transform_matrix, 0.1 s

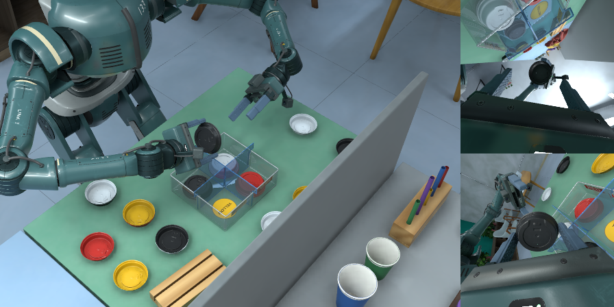R 430 -34 964, 1 93 -37, 69 -27 -67, 82. L 442 96 961, -1 -96 -29, 71 -21 68, 98. Base. Camera 1116 -803 2072, -41 52 -75, 76 65 3
right matrix: 0.719 0.695 0.006 0.430 0.254 -0.272 0.928 -0.034 0.646 -0.666 -0.372 0.964; gripper: 0.082
left matrix: 0.709 0.706 -0.005 0.442 0.202 -0.210 -0.957 0.096 -0.676 0.677 -0.291 0.961; gripper: 0.098
base: 0.000 0.000 0.000

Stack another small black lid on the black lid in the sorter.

right matrix: 0.730 0.683 0.012 0.430 0.401 -0.443 0.802 -0.040 0.553 -0.581 -0.598 0.948; gripper: 0.081
left matrix: 0.708 0.706 -0.005 0.455 0.385 -0.392 -0.835 0.145 -0.592 0.590 -0.550 0.935
